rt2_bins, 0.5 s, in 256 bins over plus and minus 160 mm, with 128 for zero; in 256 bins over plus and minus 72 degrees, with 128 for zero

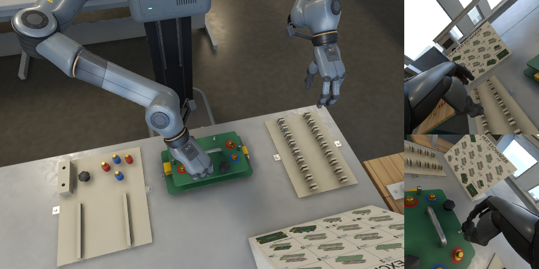R 662 -41 123, 0 0 -100, 86 50 0, 14, tips 16 24 124, 25 65 125, 6 45 63, -14 43 56. L 558 339 239, 18 0 -98, -98 0 -18, 67, tips 16 -5 124, 27 -88 125, 6 -88 125, -13 -40 67. Base. Camera 941 -112 803, -50 14 -86, 25 97 2

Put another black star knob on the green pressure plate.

0 125 128 118 128 128 128 255 128 128 128 128 128 128 128 128 128 128 128 128 128 128 128 128 128 128 77 128 128 128 128 128 128 128 128 128 128 128 128 128 128 128
